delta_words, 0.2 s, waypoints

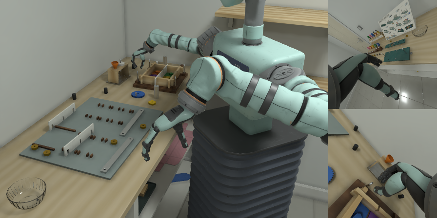R -128 716 1807, -2 100 1, -96 -2 30, 20, tips 12 23 104, 18 55 106, 4 55 106. L 13 466 664, 0 100 0, 91 0 42, 81, tips 13 10 103, 18 -89 104, 3 -90 105. Base. Camera 828, 1 48 88, 100 -2 0

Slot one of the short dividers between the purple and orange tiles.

R left 32 near 41 tipaway 0 open 1t500500500i500500500m500500500 L right 0 tipaway 0 B500500500
